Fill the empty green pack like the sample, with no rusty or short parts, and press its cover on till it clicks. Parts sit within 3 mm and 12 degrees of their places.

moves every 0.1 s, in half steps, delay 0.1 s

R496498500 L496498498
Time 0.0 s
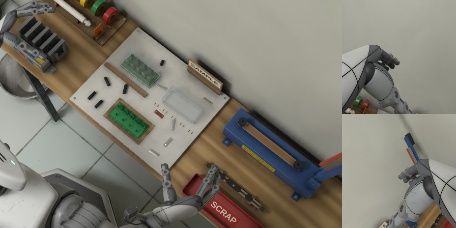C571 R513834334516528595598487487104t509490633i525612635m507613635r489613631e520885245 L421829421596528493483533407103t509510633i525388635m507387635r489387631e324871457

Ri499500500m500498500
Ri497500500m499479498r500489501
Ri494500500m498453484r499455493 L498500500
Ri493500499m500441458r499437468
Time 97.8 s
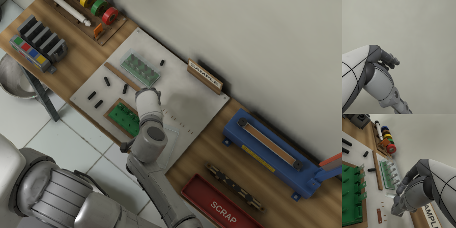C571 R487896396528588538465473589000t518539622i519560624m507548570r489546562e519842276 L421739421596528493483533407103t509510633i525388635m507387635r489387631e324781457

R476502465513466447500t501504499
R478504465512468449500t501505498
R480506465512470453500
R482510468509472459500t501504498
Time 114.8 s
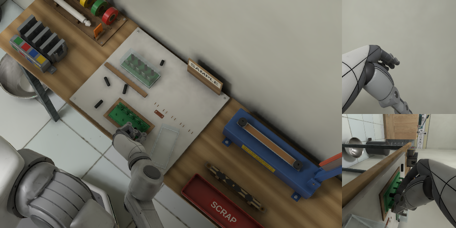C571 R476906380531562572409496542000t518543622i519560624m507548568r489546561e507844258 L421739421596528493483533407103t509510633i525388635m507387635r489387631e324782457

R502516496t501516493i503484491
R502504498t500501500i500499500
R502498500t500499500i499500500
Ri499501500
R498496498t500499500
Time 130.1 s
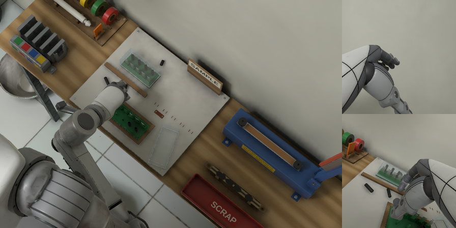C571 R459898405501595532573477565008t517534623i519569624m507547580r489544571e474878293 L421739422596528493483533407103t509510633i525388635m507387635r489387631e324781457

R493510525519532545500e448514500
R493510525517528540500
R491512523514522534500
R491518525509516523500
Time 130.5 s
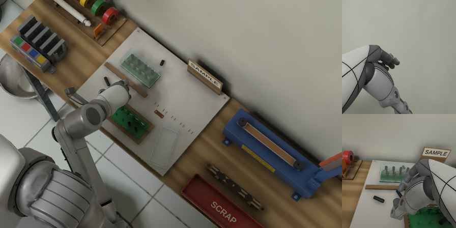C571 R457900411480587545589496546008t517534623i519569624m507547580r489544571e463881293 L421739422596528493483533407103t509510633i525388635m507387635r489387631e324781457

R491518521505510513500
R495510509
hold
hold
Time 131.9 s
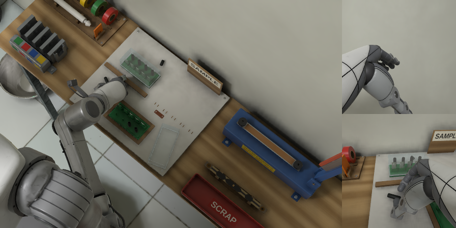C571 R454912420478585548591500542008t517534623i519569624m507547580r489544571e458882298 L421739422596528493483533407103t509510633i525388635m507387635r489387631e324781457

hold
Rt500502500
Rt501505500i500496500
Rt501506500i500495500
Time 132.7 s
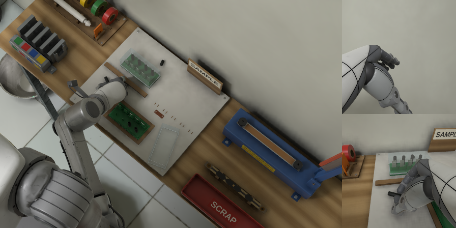C571 R454912420478585548591500542000t518542623i519563624m507547580r489544571e458882298 L421739422596528493483533407103t509510633i525388635m507387635r489387631e324781457

Rt500503498i500497498
Rt501505497i501495496m500500497r500500497
Rt501506497
Rt501506498i501495498m500500497r500500497
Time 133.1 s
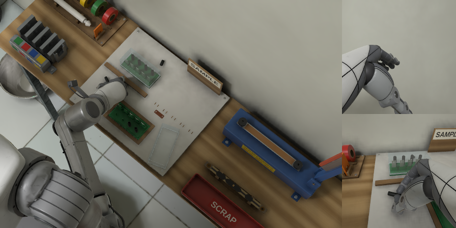C571 R454912419478585548591500542000t518543622i519561623m507547578r489544570e458882298 L421739422596528493483533407103t509510633i525388635m507387635r489387631e324781457

R500496498m500500497r500500497
R500494498m500500497r500500497
R500488498m500500497r500500497
R500482498t501506498m500500497r500500497
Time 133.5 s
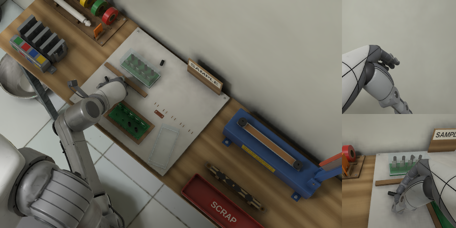C571 R454911419478585548591500542000t518543622i519561623m507547574r489544566e458882298 L421739422596528493483533407103t509510633i525388635m507387635r489387631e324781457

R500478498m500500497r500501497
R500476498m500500497r500501497
R500478498
R500482496m500500497r500501498e509500507
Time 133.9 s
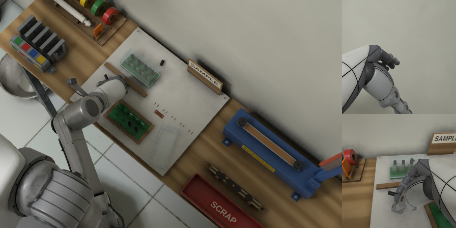C571 R453907420478585548591500542000t519544622i519561623m507547571r489545562e458882299 L421739422596528493483533407103t509510633i525388635m507387635r489387631e324781457

R500488496e509500505
Re503500504
Rm500501499r500501499
hold
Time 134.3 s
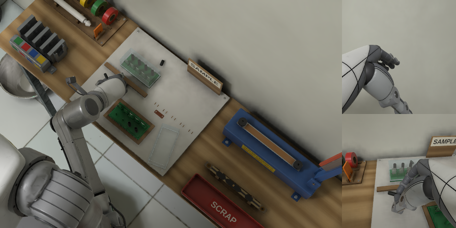C571 R454905419478585548591500542000t519544622i519561623m507548568r489546560e459882299 L421739422596528493483533407103t509510633i525388635m507387635r489387631e324781457

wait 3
R502498498
hold
hold
R506482487497494494500
R509466475494488485500
R510466469488478470500
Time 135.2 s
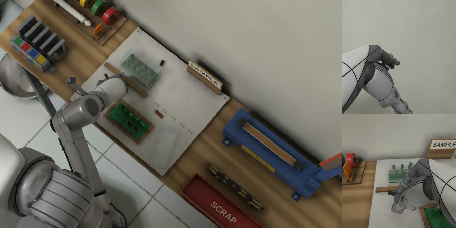C571 R455902417480587545589496546000t519544622i519561623m507548568r489546560e461882299 L421739422596528493483533407103t509510633i525388635m507387635r489387631e324781457

R512474467483470456500
R510480467480464449500e567484510
R508484469478462449500e569482514
R508486471478462449500e563480516
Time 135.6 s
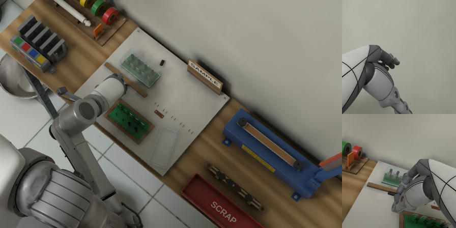C571 R458897409504595530569476568000t519544622i519561623m507548568r489546560e474879300 L421739422596528493483533407103t509510633i525388635m507387635r489387631e324781457

R508490471478464449500e559480515
R506492470478464449500e554478517
R506494470476462449500e553478514
R506496470476462449500e551476514
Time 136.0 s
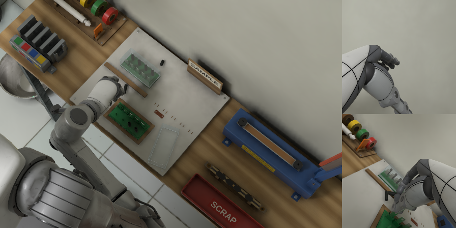C571 R460896403534592519536468588000t519544622i519561623m507548568r489546560e486874302 L421739422596528493483533407103t509510633i525388635m507387635r489387631e324781457

R506498468478464449500e549476512
R506500468478464449500e547476510
R508502469478462449500e545476510
R508504469478464451500e543474507
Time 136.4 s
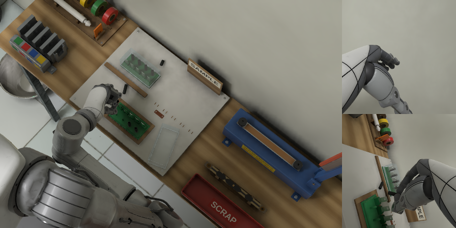C571 R463895397563576519498477597000t519544622i519561623m507548568r489546560e496869304 L421739422596528493483533407103t509510633i525388635m507387635r489387631e324781457

R508506467479468455500e540474505
R508508471483472462500
R507512473486476468500
R507518477491484479500
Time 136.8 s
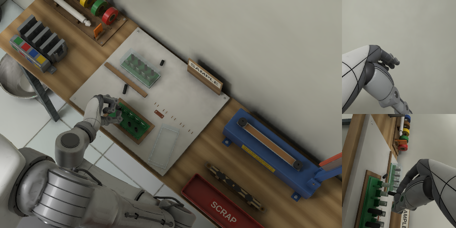C571 R465896391578557526472495596000t519544622i519561623m507548568r489546560e503864304 L421739422596528493483533407103t509510633i525388635m507387635r489387631e324781457

R506520483495492487500
R503514490
R500504496
hold
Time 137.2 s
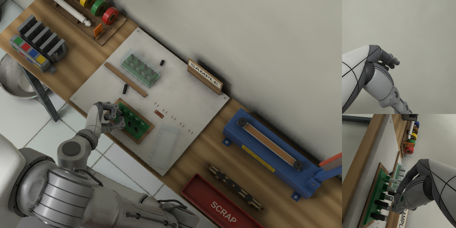C571 R466899389580553527469498595000t519544622i519561623m507548568r489546560e504863302 L421739422596528493483533407103t509510633i525388635m507387635r489387631e324781457

hold
R498500498498500500500
R496504498
R498504500
R498504500
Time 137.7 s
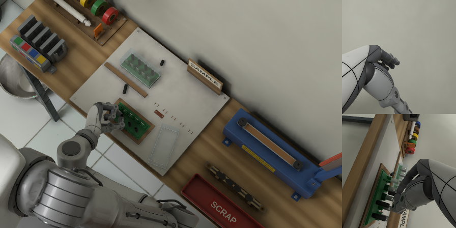C571 R466900389580553527469500595000t519544622i519561623m507548568r489546560e504863302 L421739422596528493483533407103t509510633i525388635m507387635r489387631e324781457

hold
R500502498
R500504498
R500504498
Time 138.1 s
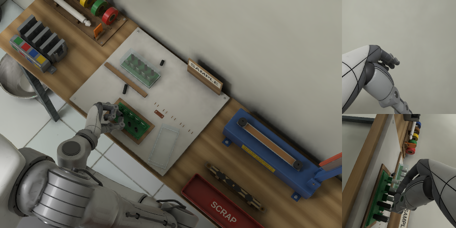C571 R466901389580553527469499595000t519544622i519561623m507548568r489546560e504863302 L421739422596528493483533407103t509510633i525388635m507387635r489387631e324781457

R498504498
hold
R500502498
hold
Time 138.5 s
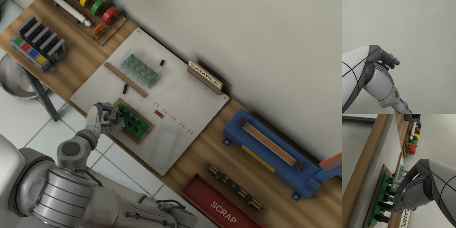C571 R466901389580553527469499595000t519544622i519561623m507548568r489546560e503864302 L421739422596528493483533407103t509510633i525388635m507387635r489387631e324781457

hold
R500504496t502508497i501494498
R502506496t502511495i501491496
R502508496t502512494i502490495
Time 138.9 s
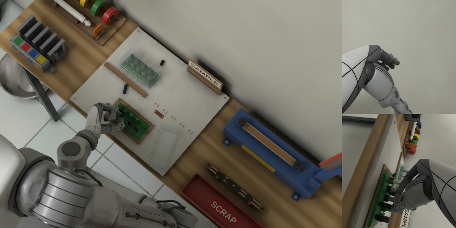C571 R466902389580553527469499595000t519544622i519562624m507548568r489546560e503864302 L421739422596528493483533407103t509510633i525388635m507387635r489387631e324781457

R500508496i502489495
Rt502512495
R500506498498500502500
hold
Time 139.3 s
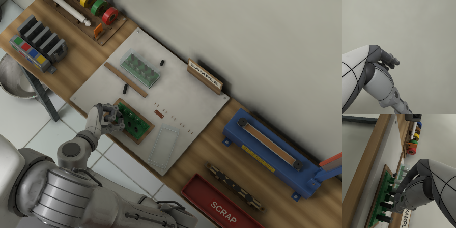C571 R466902388580553527469499595000t519545622i519561623m507548568r489546560e503864302 L421739422596528493483533407103t509510633i525388635m507387635r489387631e324781457

hold
hold
Rt502515493i503486493
R500504496t504524487i505478487m500500501r500500501
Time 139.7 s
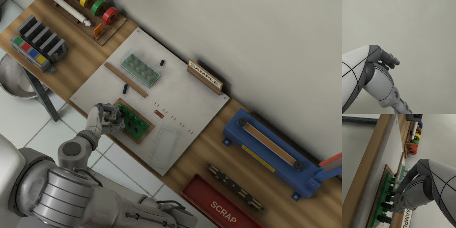C571 R466903389580554527469500595000t519544623i519562624m507548568r489546560e503864302 L421739422596528493483533407103t509510633i525388635m507387635r489387631e324781457

R500510496t505529482i506473481
R500516496t505529482i506472481e499500506
R498522496t504530482e499502506
R500526496t504530482m500500499r500500499e498504502
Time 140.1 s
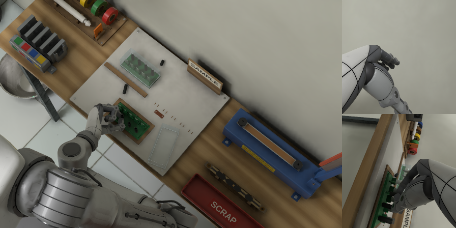C571 R466904389580553527469499595000t519544622i519561624m507548568r489546561e503864302 L421739421596528493483533407103t509510633i525388635m507387635r489387631e324781457

R501528494498500500500t504530482i506472480e496504500
R501528494t504530482
R501526494t504530482
R501526494t504530483
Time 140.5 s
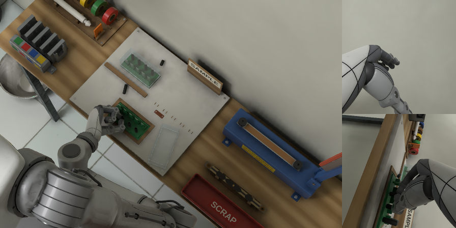C571 R466907388581553527469499595000t518543623i519561623m507548568r489546560e503864302 L421739421596528493483533407103t509510633i525388635m507387635r489387631e324781457

R501522494t504530483i506473481
Rt504530483
Rt504530482
Rt504530482
R501520494t503524488i505478487
R500510496t501508497i502492497
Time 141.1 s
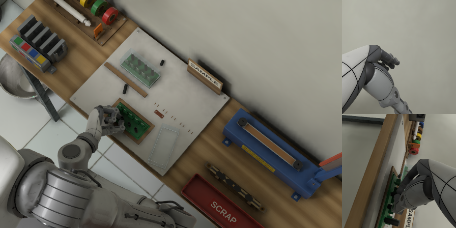C571 R466907388580553527469498595000t518543623i519561623m507548567r489546560e503864302 L421739421596528493483533407103t509510633i525388635m507387635r489387631e324781457

R502500498t500499500i500500501
R502498498i500501500
R502498498t500499500
R500498496t500499500i500502500
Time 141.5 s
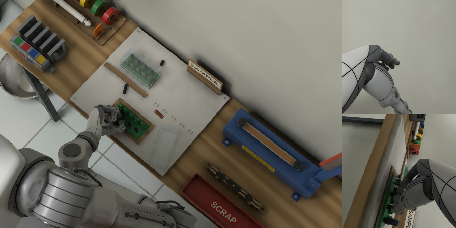C571 R466906389580554527469499595000t518542623i519562624m507548567r489546560e503864302 L421739422596528493483533407103t509510633i525388635m507387635r489387631e324781457

R497496496
R493490495t499495500i499505500m500500501r500500501
R491484495t500497500i500502500m500499504r500499503
R488472501503506504500t499495500i499504500m500499506r500498505
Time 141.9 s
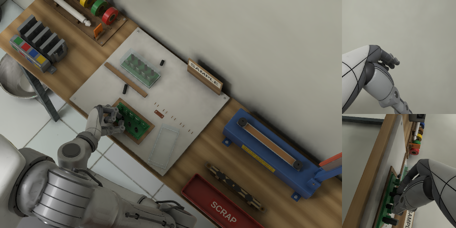C571 R465905388580553526469500595001t518539623i518565624m507548568r489546561e502865302 L421739422596528493483533407103t509510633i525388635m507387635r489387631e324781457

R489462509509514509500t499495500i499503500m500500506r500499506e482510512
R492466517518528520500m500500507r500499506e468520512
R498476520527540529500i500501500m500500502r500499506e453530506
R500484520530546532500i500499500m500500502e443536501
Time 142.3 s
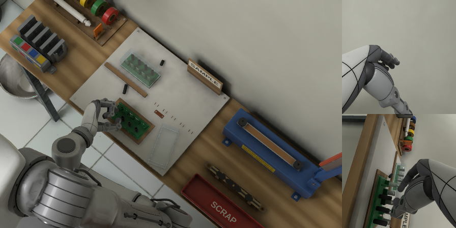C571 R463899391577561520484488598008t517534623i518569624m507547576r489544568e496869303 L421739422596528493483533407103t509510633i525388635m507387635r489387631e324781457

R502488518532548534500m500500502e439534503
R502490518532550534500m500499504e437530504
R504492517532548534500m500500502e437528504
R504492517532548534500m500500502e431528502
